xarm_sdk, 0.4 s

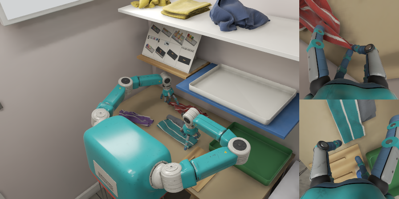R 423 -68 114, 21 20 -96, 42 -90 -10, 50, tips 0 -32 123, 96 0 108, 0 32 123, -93 0 111. L 649 313 56, 14 0 -99, -98 -16 -14, 0, tips 0 18 122, 75 0 122, 0 5 122, -75 0 122. Base. Camera -385 -722 1153, 51 62 -59, 73 -68 -8
right.set_servo_cartesian([423.5, -68.0, 114.2, -174.0, -16.0, 23.2])
right.set_gripper_position(340)
right.move_thumb(0.0, -31.9, 123.2)
right.move_index(95.9, 0.0, 108.4)
right.move_middle(0.0, 31.9, 122.9)
right.move_ring(-93.0, 0.0, 111.4)
left.set_servo_cartesian([649.0, 312.8, 55.6, -172.1, -1.2, -80.8])
left.set_gripper_position(0)
left.move_thumb(0.0, 17.8, 121.8)
left.move_index(75.3, 0.0, 122.1)
left.move_middle(0.0, 4.9, 122.4)
left.move_ring(-75.5, 0.0, 122.2)
base.move(0.0, 0.0, 0.0)

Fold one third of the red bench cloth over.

right.set_servo_cartesian([423.4, -68.1, 114.2, -174.0, -16.0, 23.2])
right.set_gripper_position(342)
right.move_thumb(0.0, -32.4, 123.2)
right.move_index(95.7, 0.0, 109.0)
right.move_middle(0.0, 32.0, 122.9)
right.move_ring(-95.9, 0.0, 108.5)
left.set_servo_cartesian([639.3, 369.2, 66.2, -169.5, -3.3, -73.5])
left.move_thumb(0.0, 3.1, 114.2)
left.move_index(74.9, 0.0, 122.3)
left.move_middle(0.0, 24.8, 106.8)
left.move_ring(-76.1, 0.0, 121.7)
